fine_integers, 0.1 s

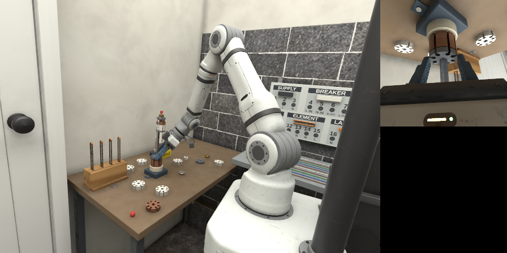R 549 -150 98, 53 37 -76, -58 82 0, 51. Base. Camera 42 585 450, 42 -88 -23, -89 -45 9
54886,-14996,9792,-7435,23455,2711,5082,0,0,0

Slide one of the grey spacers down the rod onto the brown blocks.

54869,-14904,9629,-7444,23477,2743,4735,14,-1,0
